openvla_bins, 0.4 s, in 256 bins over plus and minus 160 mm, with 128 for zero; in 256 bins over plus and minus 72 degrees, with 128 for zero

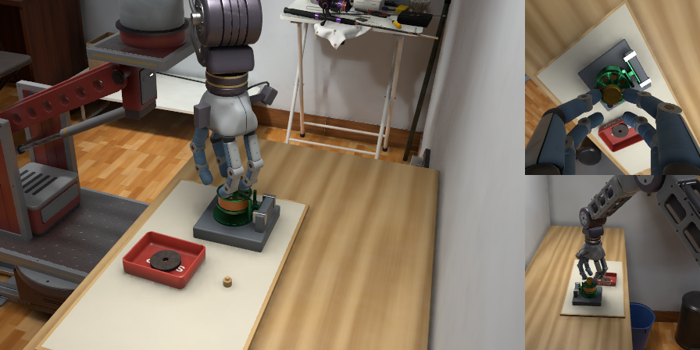R -57 6 882, -4 86 51, 65 41 -64, 28, tips 18 -22 147, 18 22 147, -18 22 147, -18 -21 146. Base. Camera 561, 4 -86 -51

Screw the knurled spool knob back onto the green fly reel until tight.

139 130 124 132 51 82 56 128 128 128 128 128 128 128 128 128 128 128 128 128 128 128
